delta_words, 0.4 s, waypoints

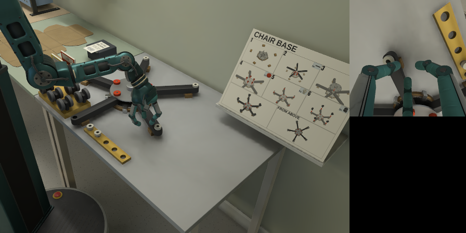R -84 776 971, 1 100 0, -94 1 35, 37, tips 0 -27 152, 23 14 152, -23 13 152. Base. Camera 1640, 2 61 79, 100 -4 0

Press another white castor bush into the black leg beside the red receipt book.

R left 157 down 17 near 18 ccw 4 close 1t500499500i500501500m500500500 B500500500
